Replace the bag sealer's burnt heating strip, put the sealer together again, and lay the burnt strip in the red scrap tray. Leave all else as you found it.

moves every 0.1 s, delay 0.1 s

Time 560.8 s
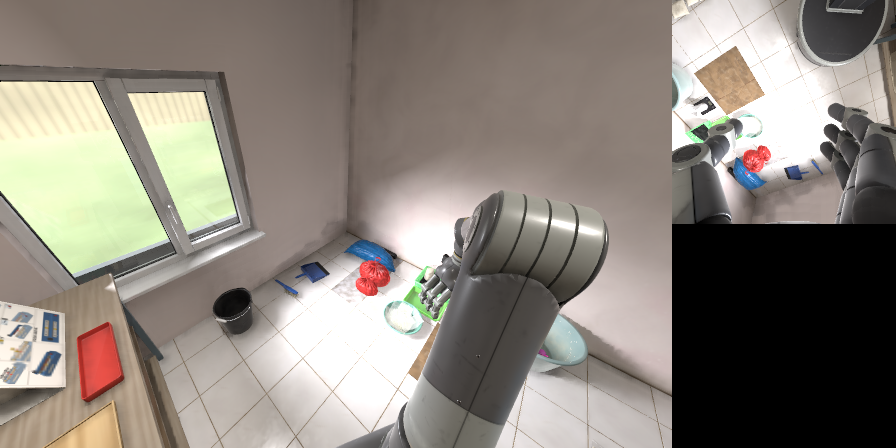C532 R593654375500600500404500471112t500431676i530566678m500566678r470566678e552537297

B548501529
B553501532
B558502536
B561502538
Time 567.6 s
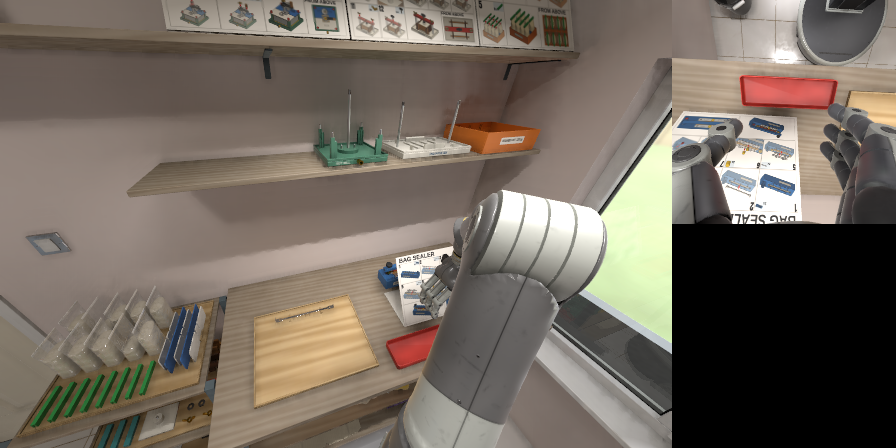C532 R592654375500600500404500471112t500431676i530566678m500566678r470566678e551537299

hold
hold
hold
R487503508501506500500 B500500500
R473507518503513501500
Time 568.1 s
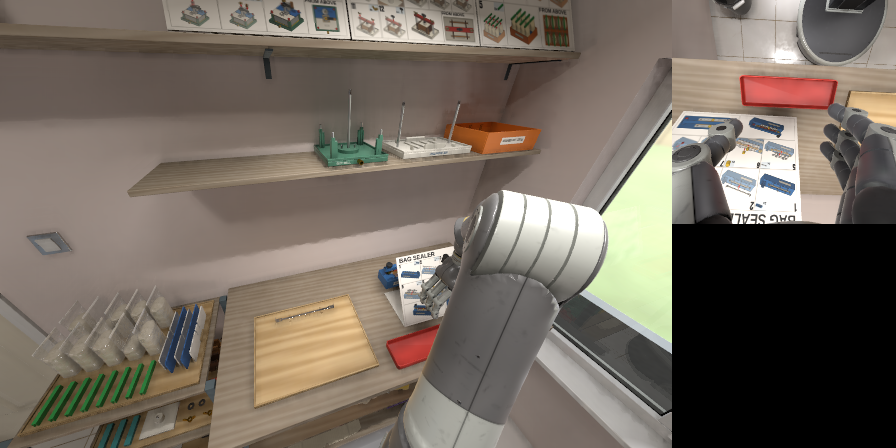C532 R593654375500600500404500471112t500431676i530566678m500566678r470566678e551537299

R463510524504517501500
R460511527504519500500
R459511527504519500500
R457511527504519500500
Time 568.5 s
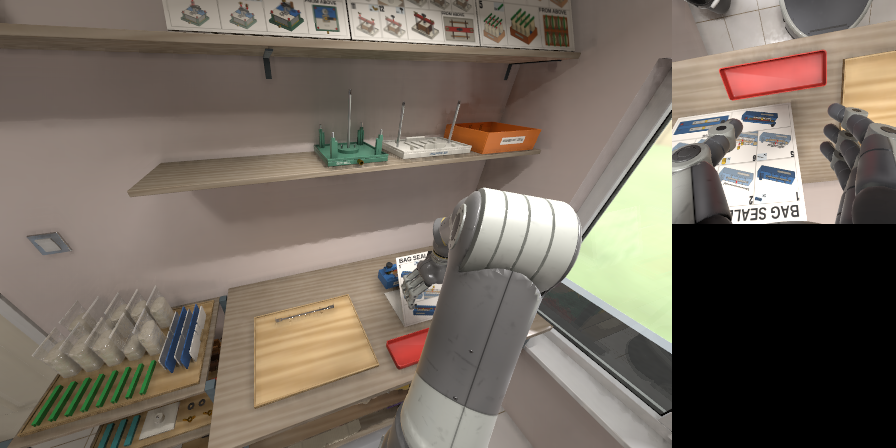C532 R578658385500600505400500495112t500431676i530566678m500566678r470566678e548537303

R457511527505520500500
R458511528505520499500
R458511528504520499500
R458511528505519499500
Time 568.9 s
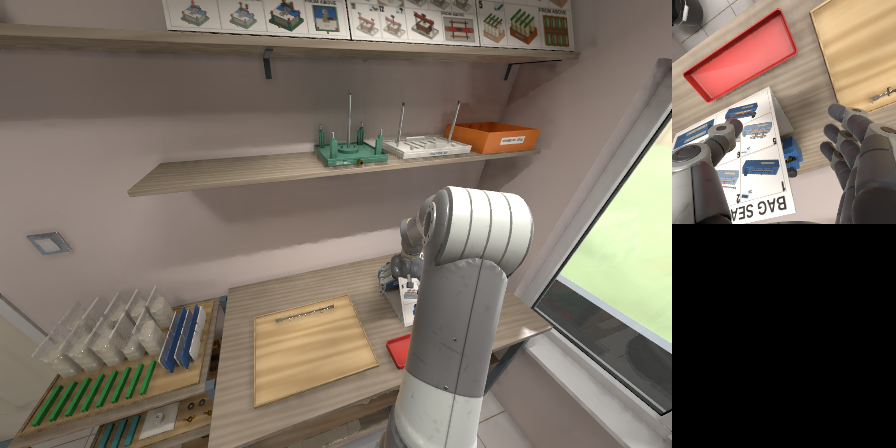C532 R559663398503599511403501526112t500431676i530566678m500566678r470566678e541539310

R459511529505519498500
R461512531505520498500
R466515536504521497500
R473517540504521497500
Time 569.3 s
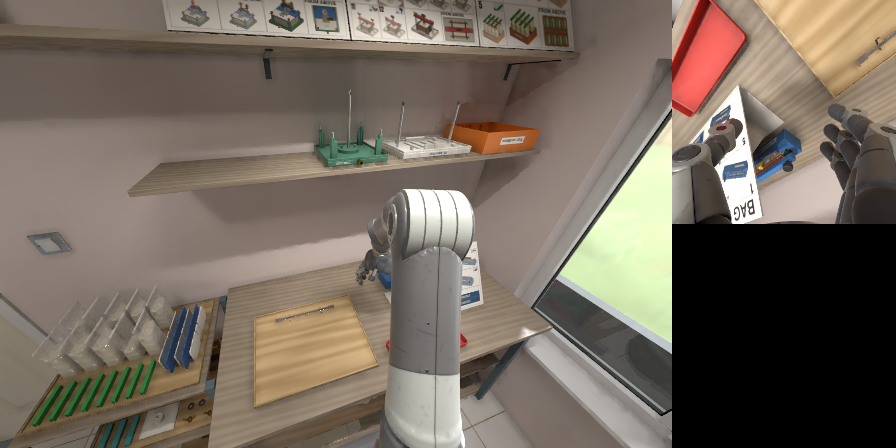C532 R541668411510598515416500554112t500431676i530566678m500566678r470566678e531544320

R482519544505521496500
R490520545505520496500
R498521546504518496500
R506522545503517496500
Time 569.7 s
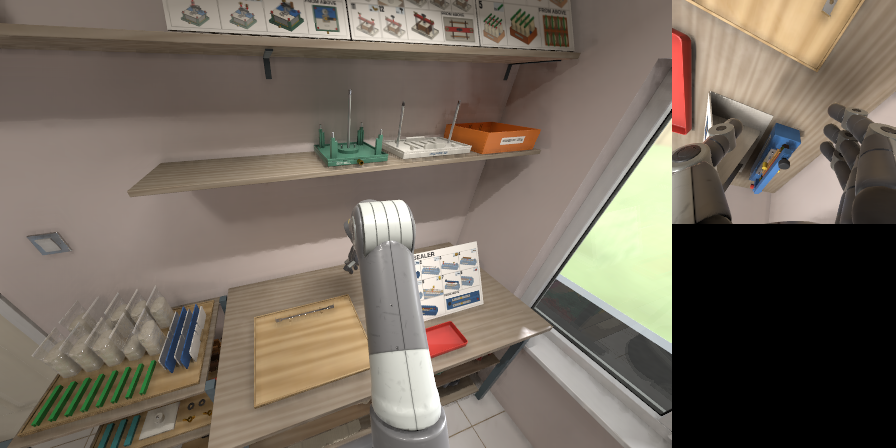C532 R532678433522596515441501581112t500431676i530566678m500566678r470566678e517562340

R514522539503515497500
R521521533503512497500
R528519526502509497500
R532518520502506498500
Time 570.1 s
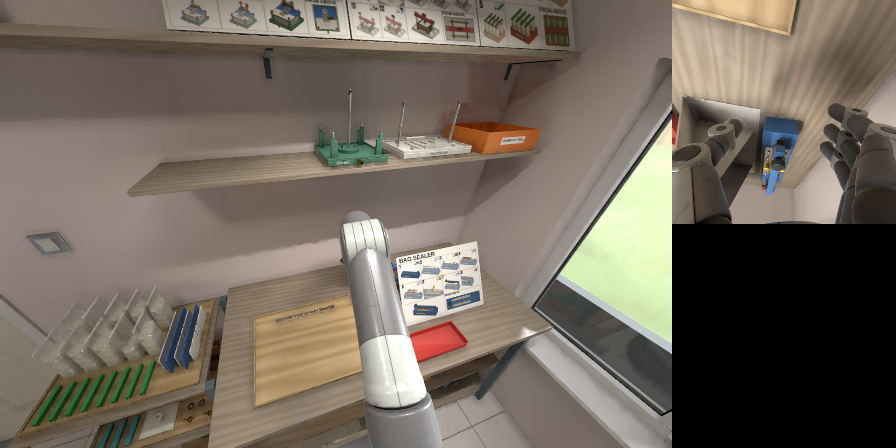C532 R537686448529595512459501591112t500431676i530566678m500566678r470566678e515577350

R534517514502504499500
R533514510501503499500
R530512508501502499500
R524511506501502500500
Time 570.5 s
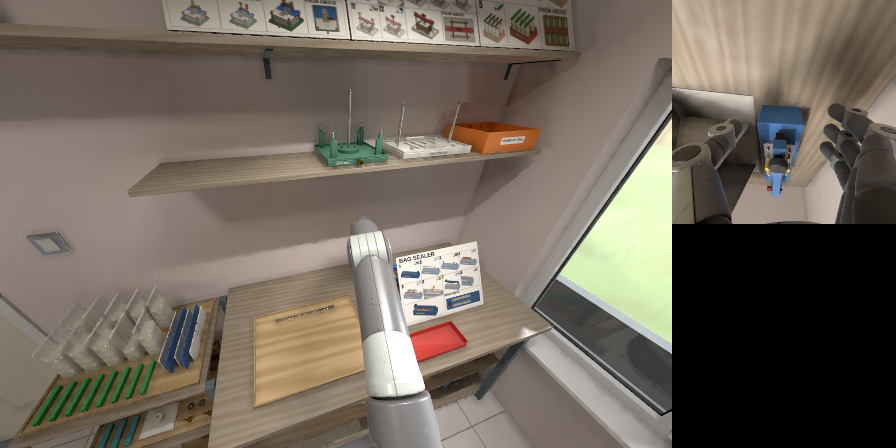C532 R551694455532594511466501594112t500431676i530566678m500566678r470566678e521589357

R514506503
hold
hold
hold
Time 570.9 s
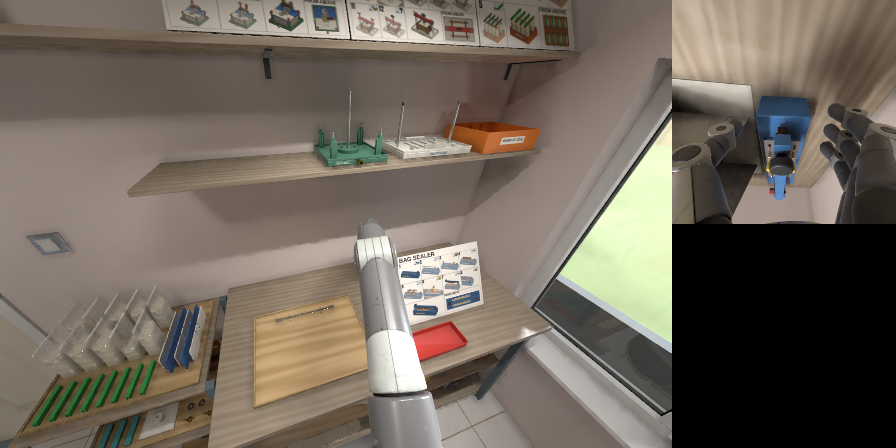C532 R558697456532594511468500595112t500431676i530566678m500566678r470566678e524593358

hold
R507506503
R513512505t500504500i500497500m500497500r500497500
R516515506500500499500t500505500i500499500m500499500r500499500
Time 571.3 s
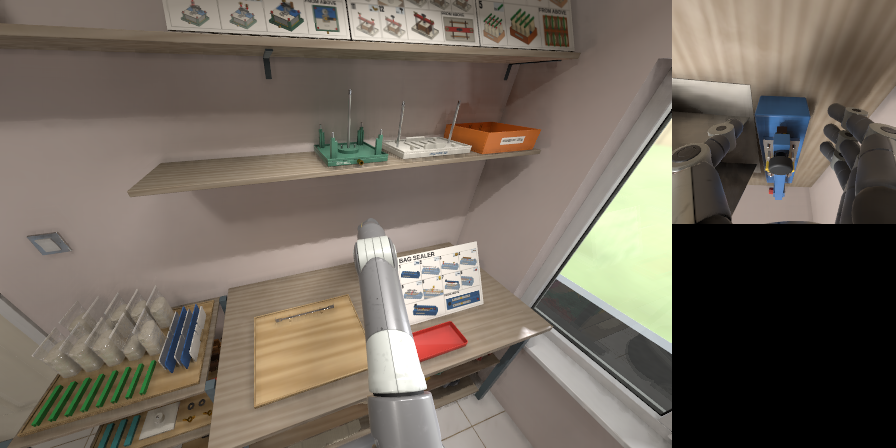C532 R559698457532594511468500595112t500431676i530566678m500566678r470566678e525594359

R515514505t500512501i500496500m500496500r500496500
R512513504t500501501i500499500m500499500r500499500
R512513504501499500500t500506500i500496500m500496500r500496500
R512514503t500497500i500499500m500499500r500499500
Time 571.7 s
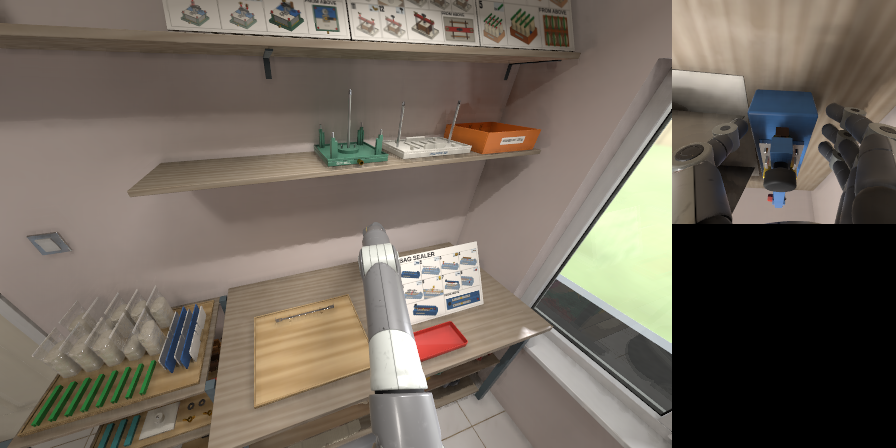C532 R565704459533594511468500595101t500439676i530563678m500563678r470563678e529601361

R510512503t500502500i500497500m500497500r500497500
R505507502t500496500i500501500m500501500r500501500
R502502500500500500500
Ri500501500m500501500r500501500
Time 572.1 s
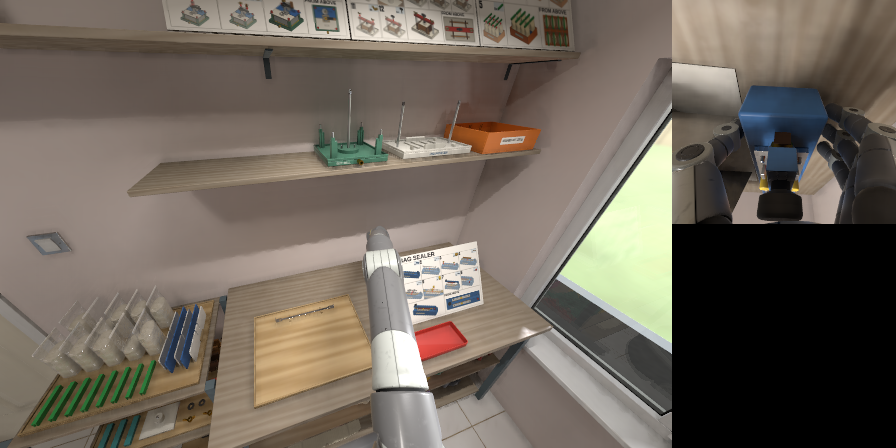C532 R569709460533594512467500594100t500438676i530562678m500562678r470562678e531606362

Rt500504500i500496500m500496500r500496500
Rt500512500i500489500m500489500r500489500
Ri500489500m500489500r500489500
Ri500489500m500489500r500489500
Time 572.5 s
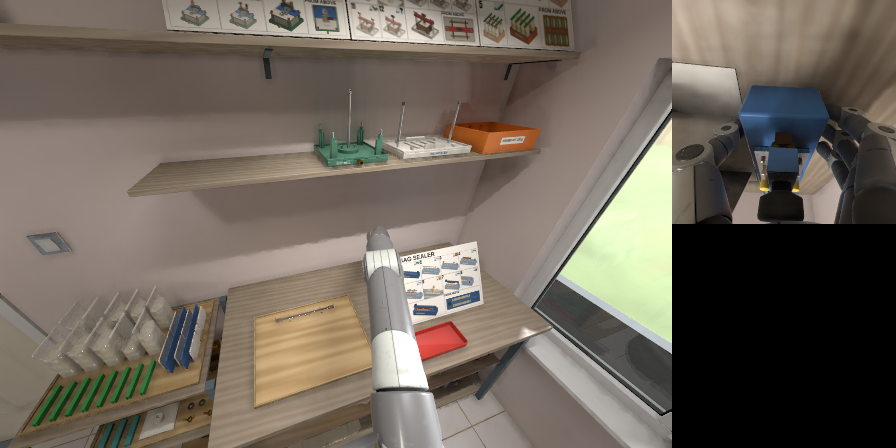C532 R569709460533594511467500594095t500440676i530558678m500558678r470558678e531606362

Rt500494500i500500499m500500499r500500499
Rt500506500i500496500m500496500r500496500
Rt500520498i500490499m500490499r500490499
Rt500530496i500484499m500484499r500484499
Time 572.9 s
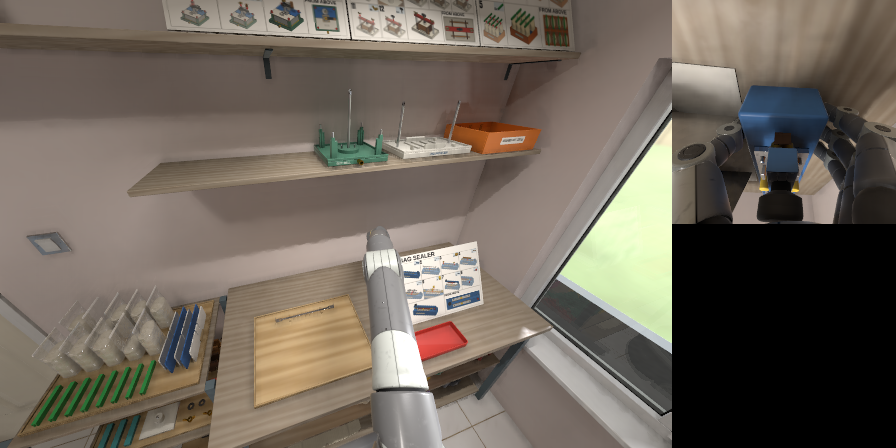C532 R569709460533594511467500594088t500441677i530553678m500553678r470553678e531606362

Ri500484499
Rt500531495i500480498m500480498r500480498
hold
hold
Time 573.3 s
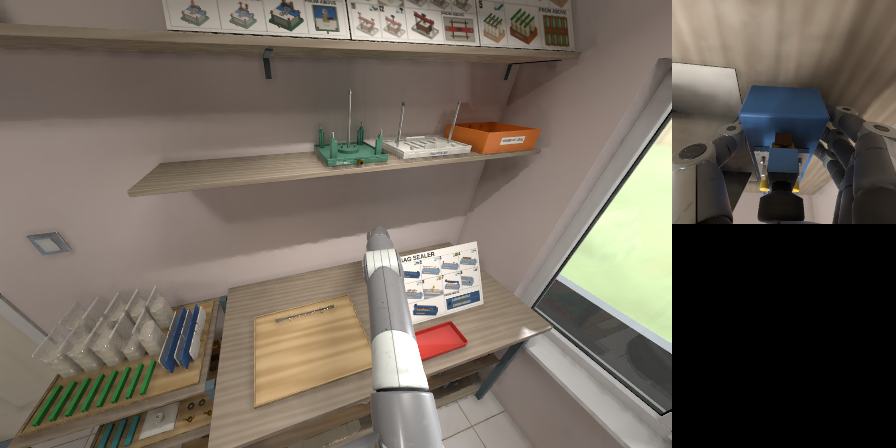C532 R569709460533594512467500594084t500444676i530551678m500551678r470551678e531606362

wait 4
R499499500
R495499499
R489499498
R482499497
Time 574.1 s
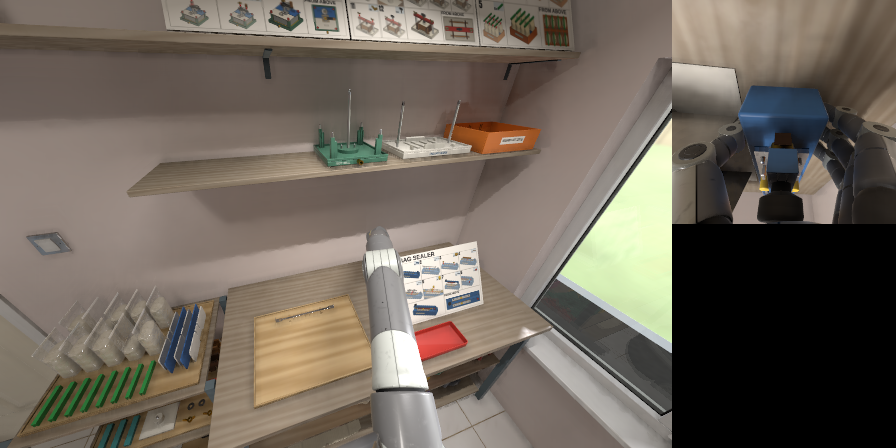C532 R569709460533594512467500594084t500444676i530551678m500551678r470551678e531606362

R475499496
R469499496
R465499496
R464500496499501501500
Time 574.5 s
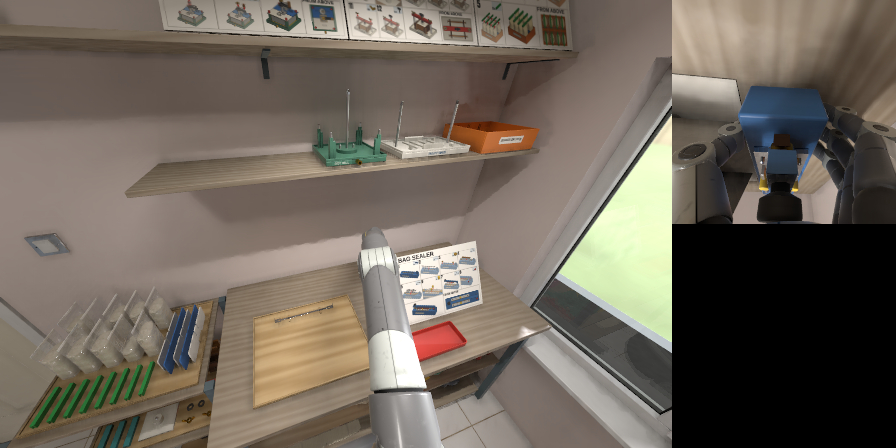C532 R563709459534593512467500594084t500443676i530551678m500550678r470550678e527604362

R465499496
R466500495
R467500495
R467499495499500502500
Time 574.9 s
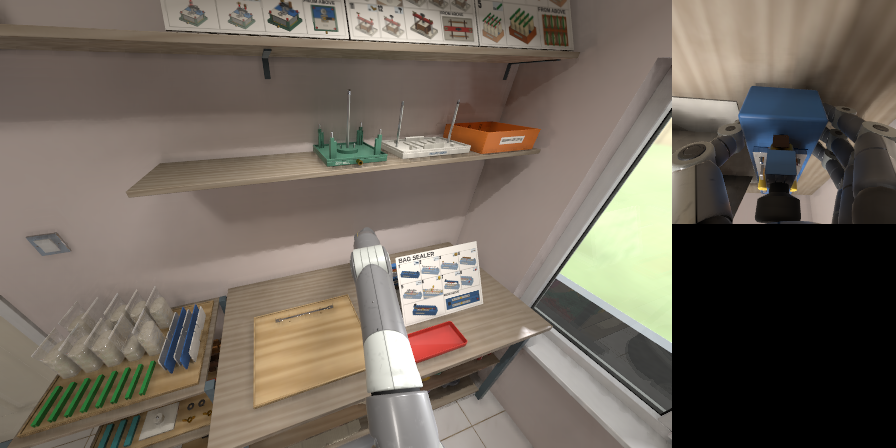C532 R555709458534593512468500595084t500443676i530551678m500550678r470549678e522603361

R467500496
R466500495499500501500
R467500495
R466499495
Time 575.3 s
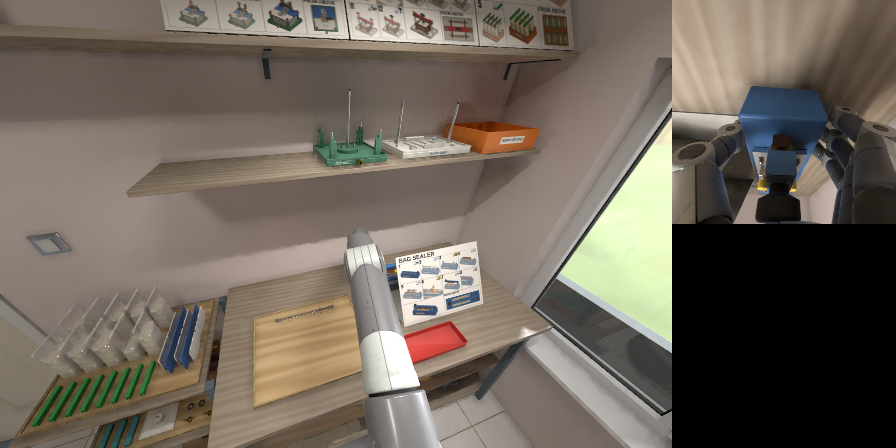C532 R548709457535593511469500595084t500443676i530551678m500550678r470549678e518601360

R464500495499500502500
R465500496
R466500496
R465500495
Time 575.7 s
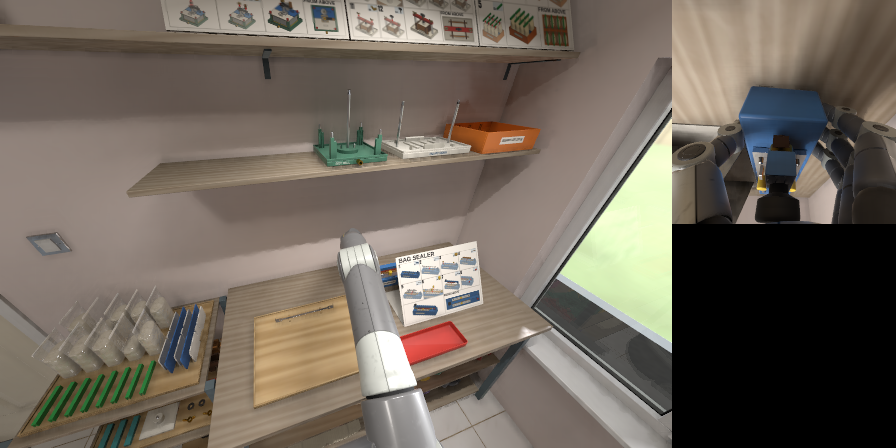C532 R540709456534593511470500595084t500443676i530551678m500550678r470549678e513601360

R465500495500500501500
R468500495
R475500497
R480500497
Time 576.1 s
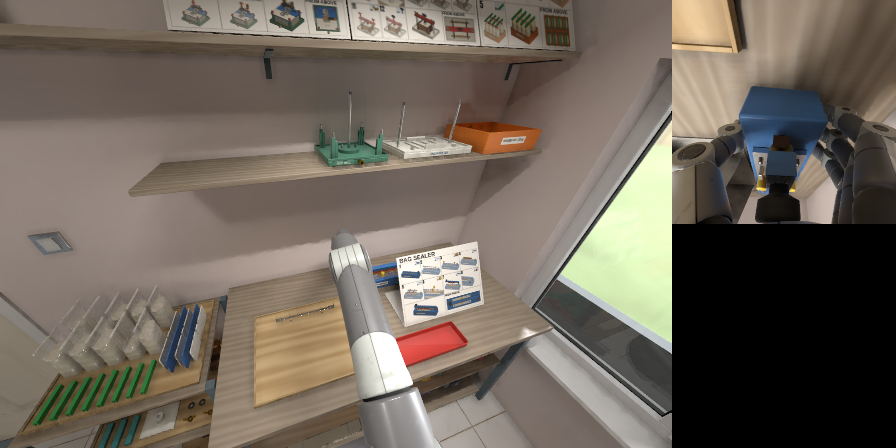C532 R530709454534593511470500595084t500443676i530551678m500550678r470549678e509600359

R482500498
R485500498
hold
R489500499
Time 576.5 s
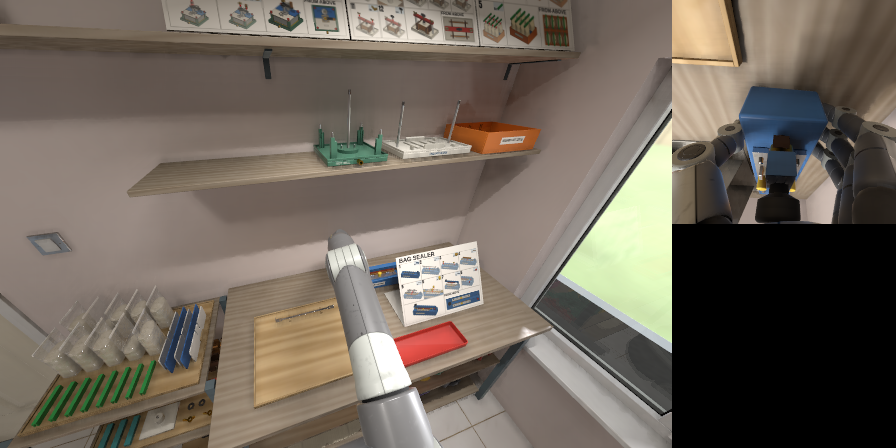C532 R527709454534593511470500595084t500443676i530551678m500550678r470549678e506600358

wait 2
R484500497
R478500495
R471500493
R465500491
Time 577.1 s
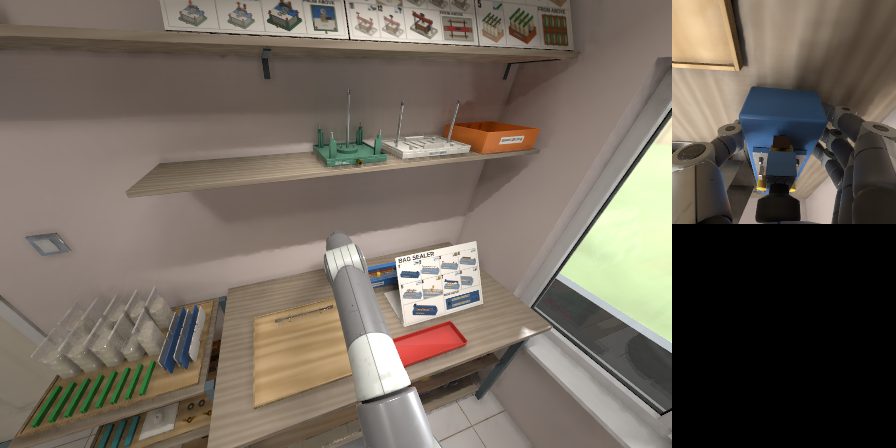C532 R525709453535593511470500595084t500443676i530551678m500550678r470549678e505600358

R460500490
R459500489
R461500490
R461500490
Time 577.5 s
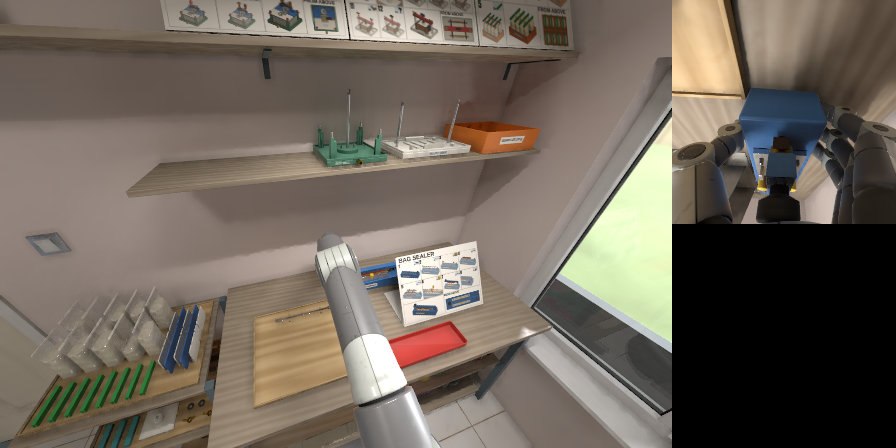C532 R514709450535593511470500595084t500443676i530551678m500550678r470549678e498598355

R462500489
R461500489
R462500489
R461500489
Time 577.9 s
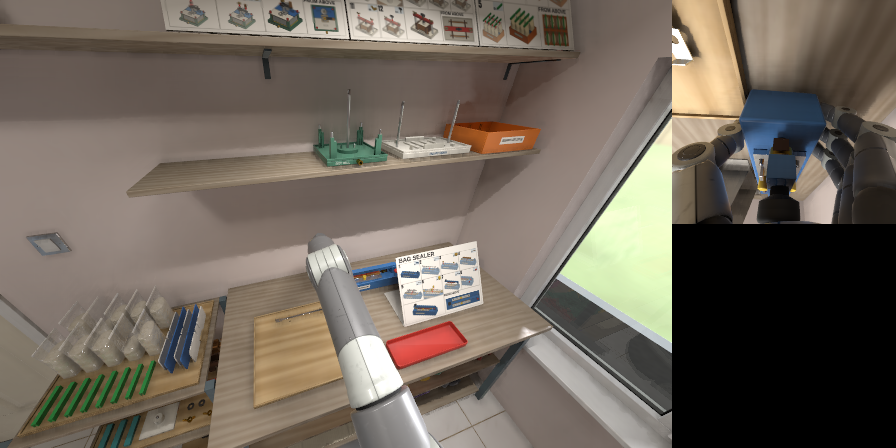C532 R505709447535593511470500595084t500443676i530551678m500550678r470549678e495598354

R461500489
R461500489499499502500
R461500489
R460500489
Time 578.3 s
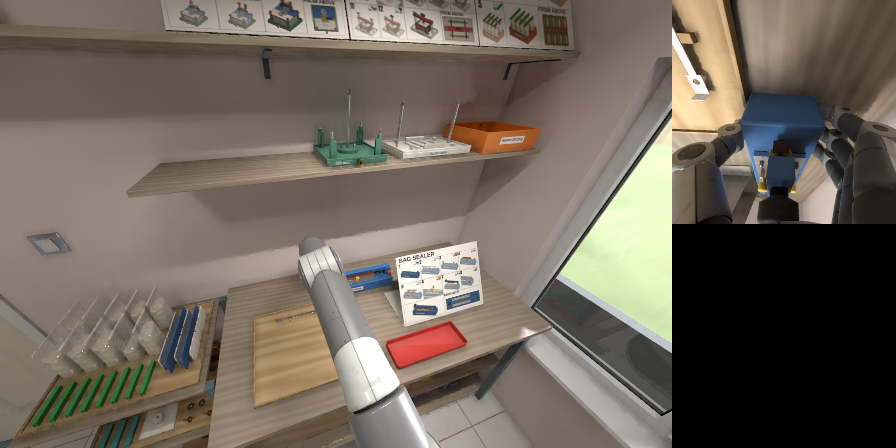C532 R495709444534593511470500595084t500443676i530550678m500550678r470549678e490598352

R462500489
R461500488
R462500488
R462500488
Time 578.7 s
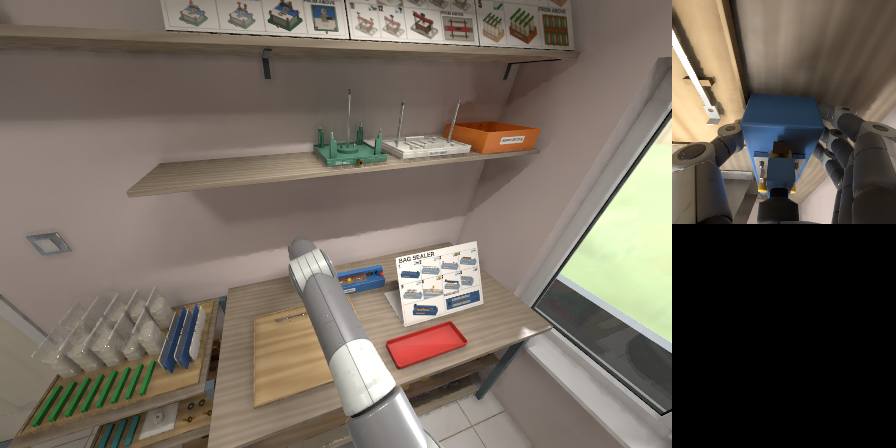C532 R485709441534593511470499595084t500443676i530550678m500550678r470549678e485598350

R463500489
R461500488
R460500488
R462500488
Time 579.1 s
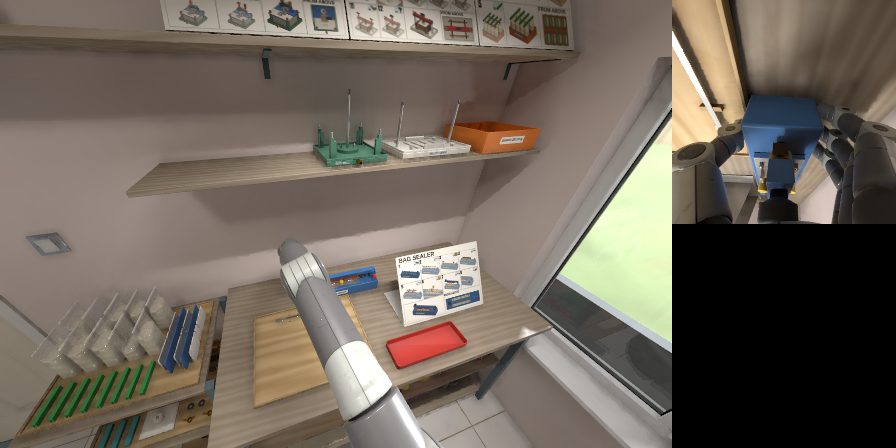C532 R475709438534593511470499595084t500443676i530550678m500550678r470549678e480600348

R462500488
R461500487
R461500487
R461499487
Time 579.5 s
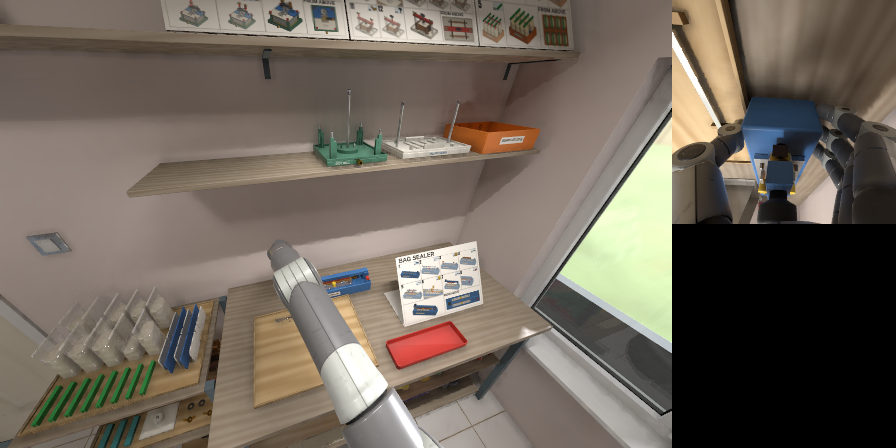C532 R465709435534593511470500595084t500443676i530550678m500550678r470549678e476602346

R463499487
R462499487
R465500488t500530496i500491499m500483498r500484498
R465500489t500526496i500501500m500483498r500484498
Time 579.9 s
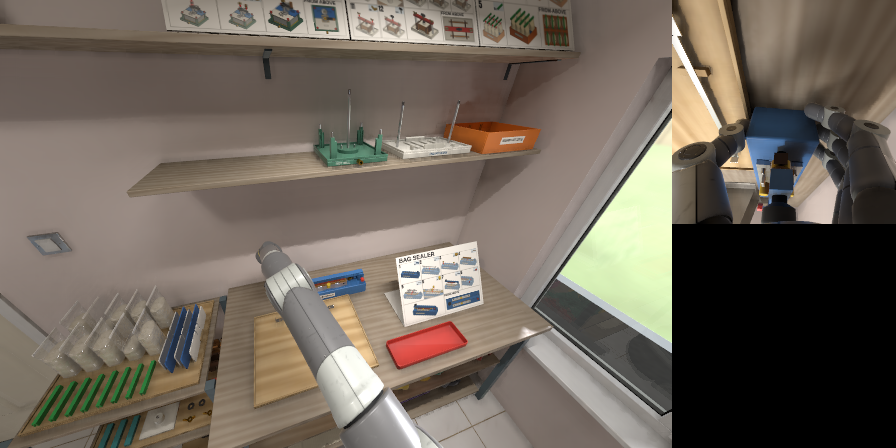C532 R454709432534593511469500595084t500445676i530534676m500552678r470550678e472605344

R466500489t500522497i500504500m500485498r500486498
R474499491500500500500t500520497i500499500m500487499r500480498
R486500493t500488502i500513502m500510501r500497500
R492499498r500507501
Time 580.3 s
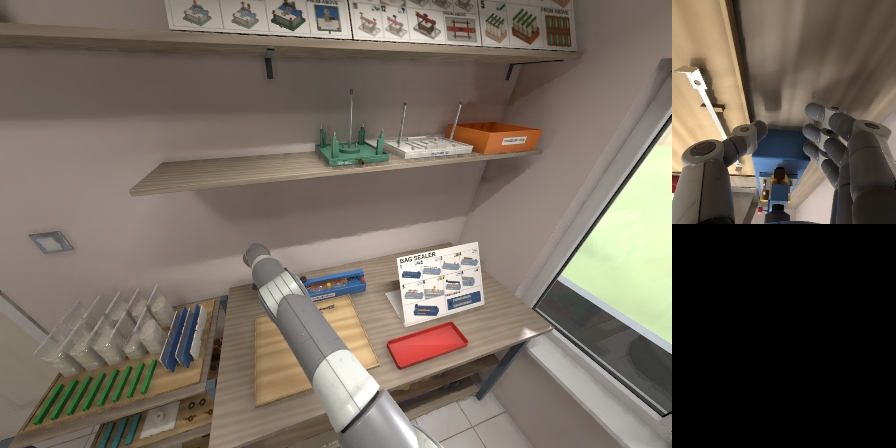C532 R443709428534594511469500595048t500465674i530537677m500537677r470537677e468611342

R499501500i500511501m500511501
R506501501t500496500i500501500m500501500r500502500
R506499502t500491500i500507500m500507500r500507500
R503499501t500484500i500515500m500515500r500515500
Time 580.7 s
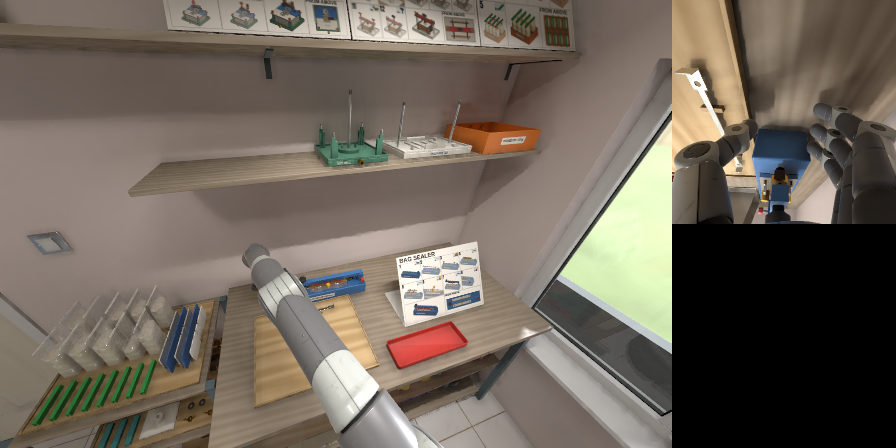C532 R444709429533594511469500595071t500452676i530546678m500546678r470546678e468610341

Rt500482500i500517500m500518500r500518500
R499500499i500512500
hold
R500498500m500501500r500502500
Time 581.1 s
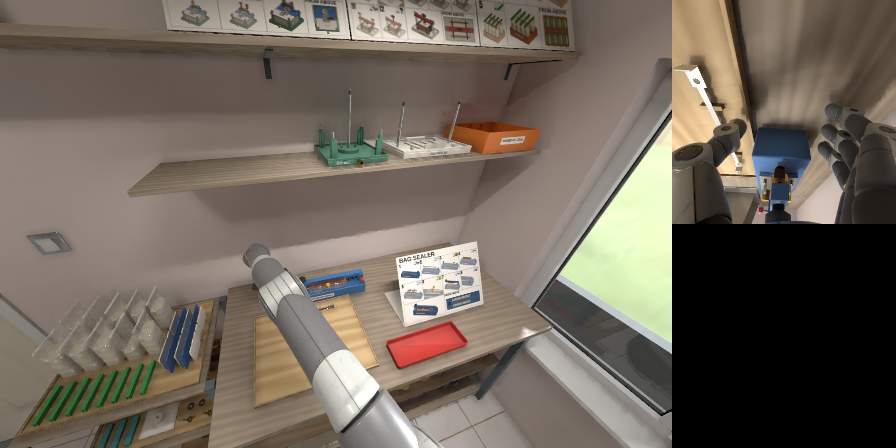C532 R444709429533594511469500595105t500436676i530563678m500564678r470564678e468610342

R500489500t500496500i500503500m500503500r500503500
R500478500r500502500
R500473500m500502500
R500473500
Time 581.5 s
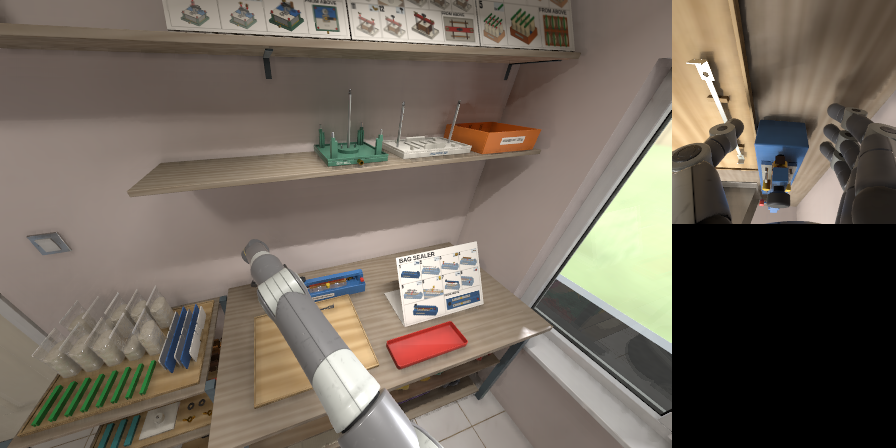C532 R444703429533594511469500595111t500432676i530566678m500566678r470566678e468607341

R501476500
R501480500
R500489500
R500497500
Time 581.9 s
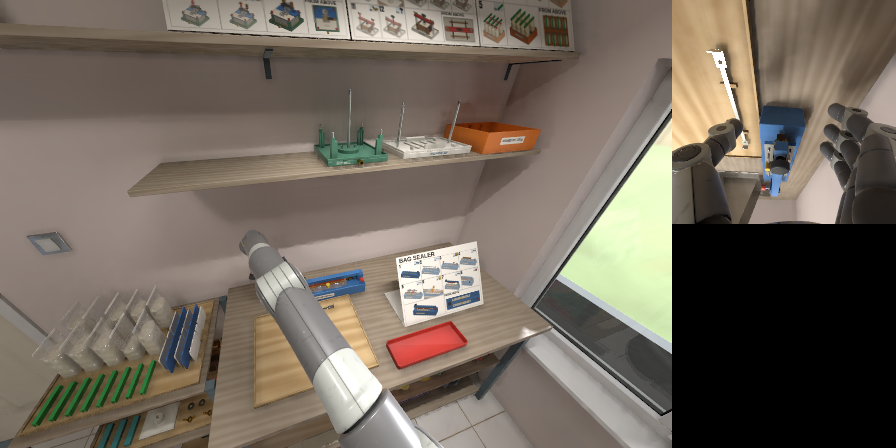C532 R444693429533594511469500595112t500431676i530566678m500566678r470566678e469600340

hold
hold
R517500504498500505500
R534500509497501509500
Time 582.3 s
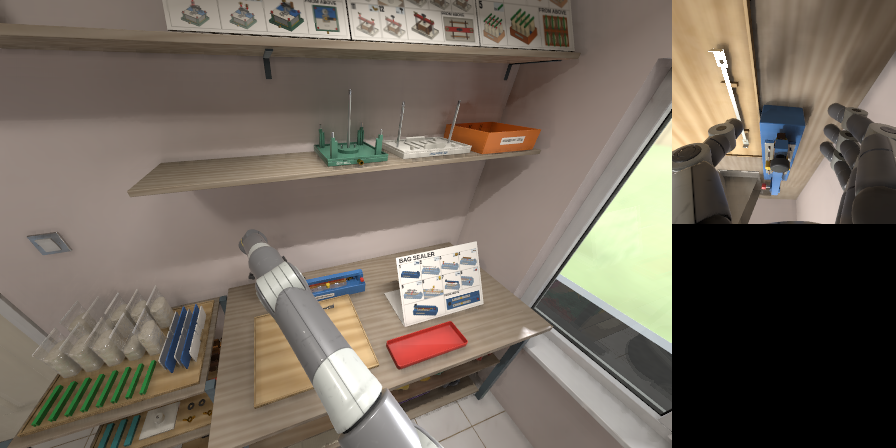C532 R444693429532594511469500595112t500431676i530566678m500566678r470566678e469600340

R544499513497502512500
R545500513496502513500
R544500512496502513500
R544501513496502512500
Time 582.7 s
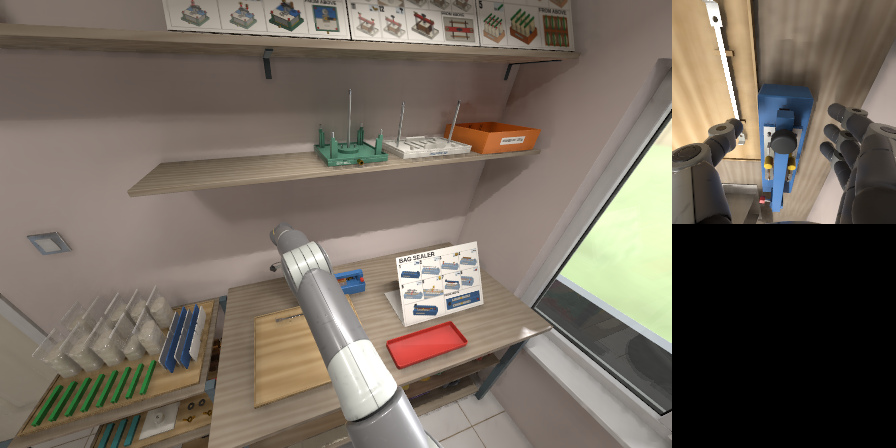C532 R463693434516599505471500596112t500431676i530566678m500566678r470566678e483589345

R541504512497501511500
R537509510498501509500
R529514508498501505500
R520518506499501502500t500504500i500497500m500496500r500497500
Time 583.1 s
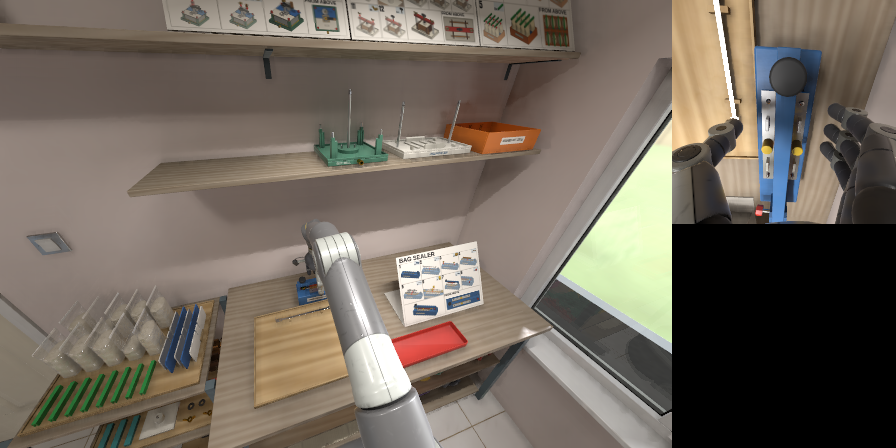C532 R481697439501600500473500596112t500431676i530566678m500566678r470566678e501587352

R514520504500500501500t500505500i500499500m500498500r500499500
R511519503t500511500i500496500m500495500r500496500
R507520502t500501500i500500499m500499500r500499500
R502518501t500506500i500496500m500495500r500495500
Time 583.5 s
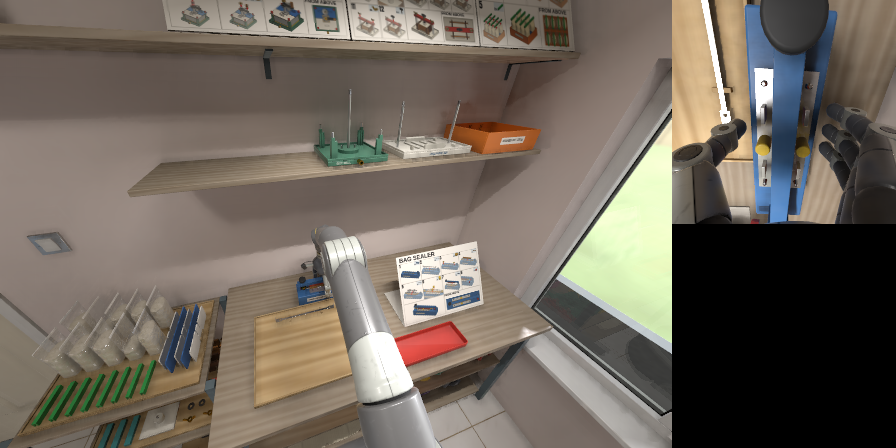C532 R486705441500600499473500596102t500438676i530564678m500563678r470564678e504591355

R500511500t500497500i500499500m500500501r500499500
Rm500501500
Rm500502500
Rt500503500i500496500m500497500r500496500
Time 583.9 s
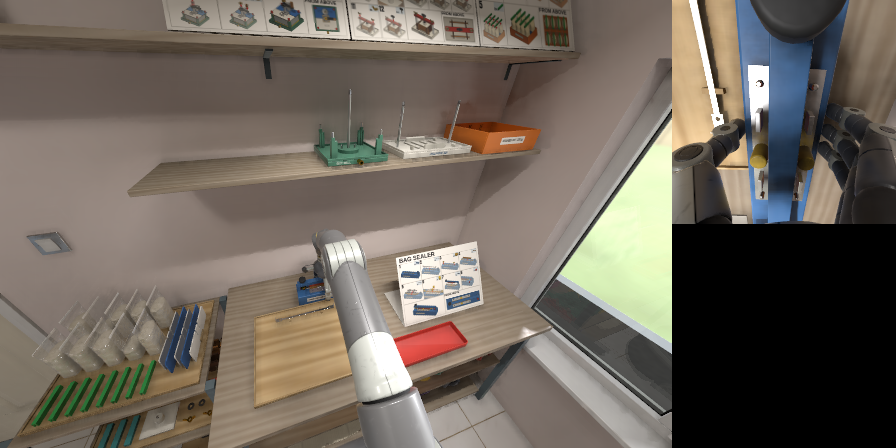C532 R486709441500600500473500596102t500437676i530562678m500562678r470562678e504594356

R500500500t500512500i500488500m500489500r500488500
Rm500489500r500488500
Rt500509500i500490500m500489500r500490500
Rt500494500i500501500m500495500r500501500
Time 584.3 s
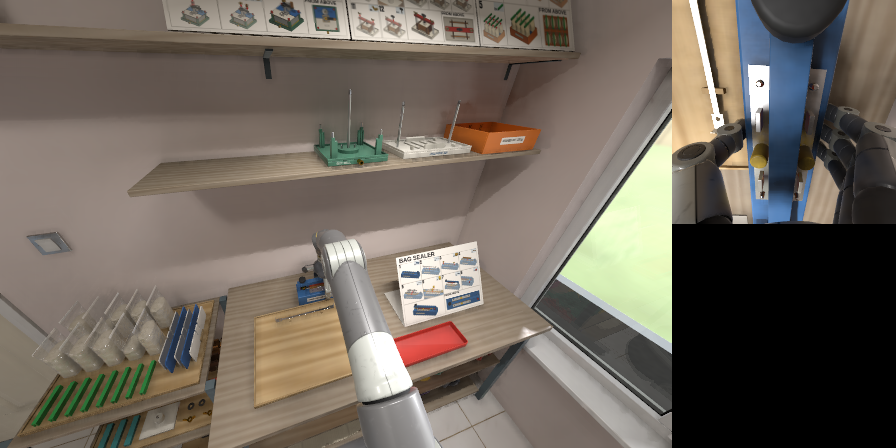C532 R486709441500600500473500596087t500443676i530554678m500554678r470553678e504594356

Rt500506500i500495500r500495500
Rt500519498i500489499m500491499r500489499
Rt500530496i500483498m500484498r500483498
Rm500484498
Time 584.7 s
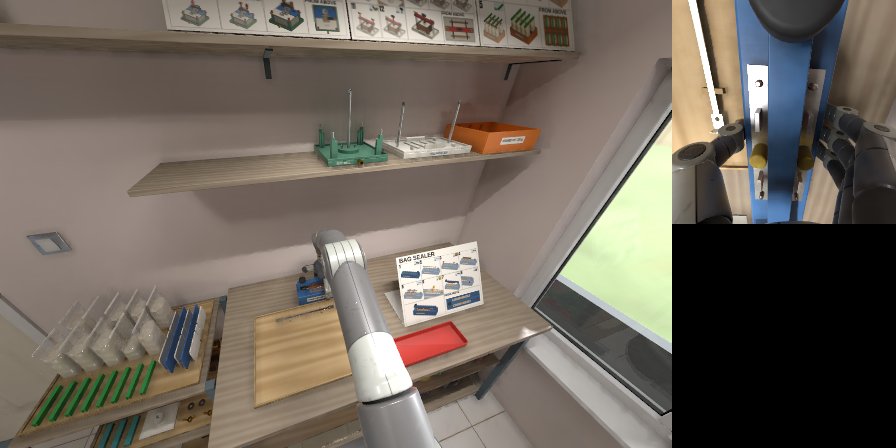C532 R486709441500600500473500596084t500444676i530552678m500552678r470552678e504594356

Rt500531495i500479498m500480498r500479498
Ri500480498r500480498
hold
Rt500530496i500481498m500481498
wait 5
R497499499
R494499498
R492499497
R489499496
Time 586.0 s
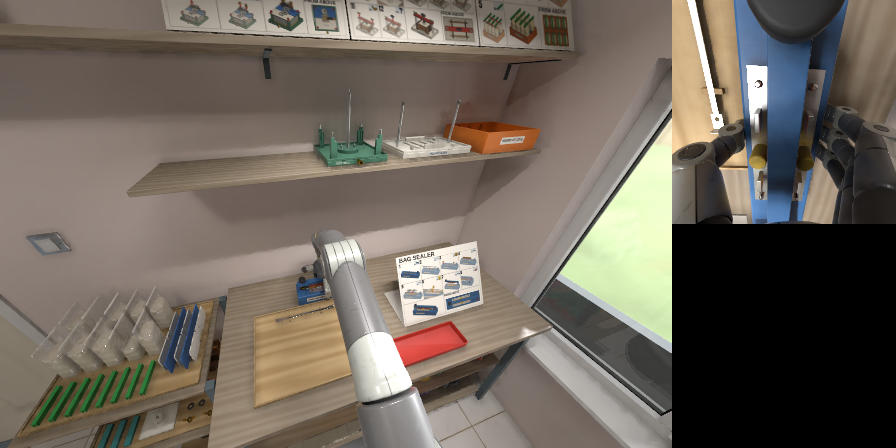C532 R486709441500600500473500596084t500444676i530551678m500551678r470551678e503594355

R486499496
R484499495
R481499494500499501500t500529496i500482498m500483498r500482498
R479499494
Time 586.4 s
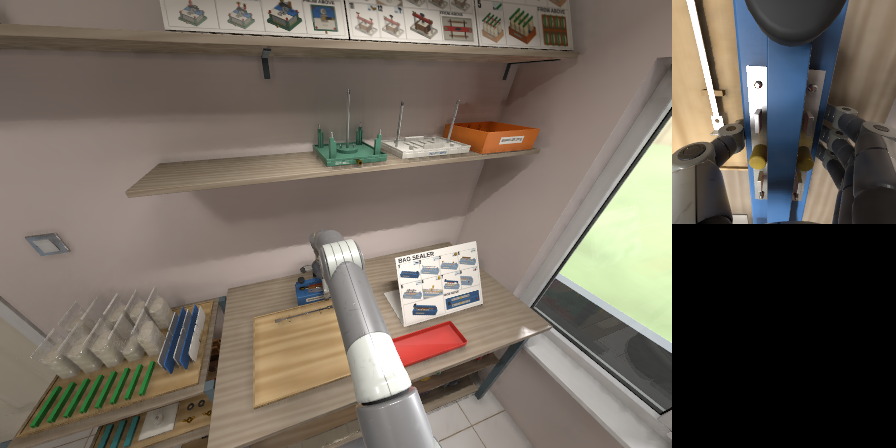C532 R484709440501600500473500596084t500444676i530551678m500551678r470551678e502594355

R478499494
R478499494
R479499494
R479499494
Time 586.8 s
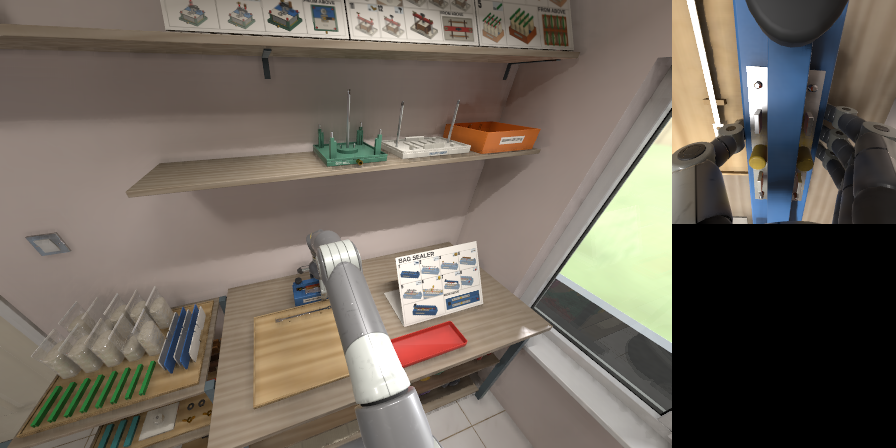C532 R481709440501600500472500596084t500444676i530551678m500551678r470551678e500594354

R480499494
R481499495
R481499495500499501500
R480499495
